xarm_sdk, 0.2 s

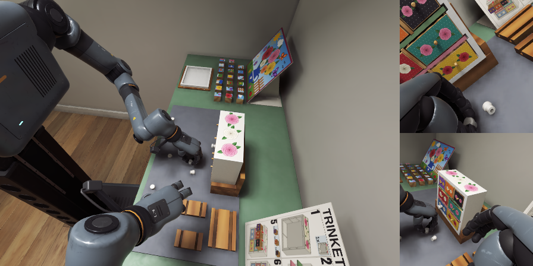R 454 -178 239, -20 37 -91, 88 48 1, 74, tips 17 1 124, 28 92 125, 6 92 125, -13 40 66. L 501 49 49, 0 0 -100, -99 10 0, 7, tips 17 -36 123, 25 -60 125, 6 -58 124, -13 -41 58. Base. Camera 547 -357 719, -1 64 -77, 100 4 2
right.set_servo_cartesian([453.7, -177.9, 239.5, 179.6, -25.1, 119.1])
right.set_gripper_position(655)
right.move_thumb(16.8, 1.4, 124.1)
right.move_index(27.7, 91.9, 124.9)
right.move_middle(5.6, 91.8, 124.9)
right.move_ring(-13.1, 40.1, 66.3)
left.set_servo_cartesian([500.8, 49.3, 49.0, 179.8, 0.1, -95.9])
left.set_gripper_position(61)
left.move_thumb(16.7, -35.6, 123.1)
left.move_index(24.7, -60.4, 124.7)
left.move_middle(5.6, -57.5, 124.2)
left.move_ring(-13.3, -40.8, 58.1)
base.move(0.0, 0.0, 0.0)

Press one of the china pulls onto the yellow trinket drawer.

right.move_thumb(17.0, 2.0, 124.1)
right.move_index(27.8, 92.6, 124.9)
right.move_middle(5.6, 92.0, 124.9)
right.move_ring(-13.3, 39.8, 66.1)
left.set_servo_cartesian([500.9, 49.3, 57.7, 179.8, 0.1, -95.9])
left.set_gripper_position(0)
left.move_thumb(19.4, -57.5, 114.2)
left.move_index(23.7, -47.4, 120.1)
left.move_middle(5.6, -47.5, 119.2)
left.move_ring(-13.3, -41.6, 57.3)
base.move(-0.1, 0.0, 0.0)
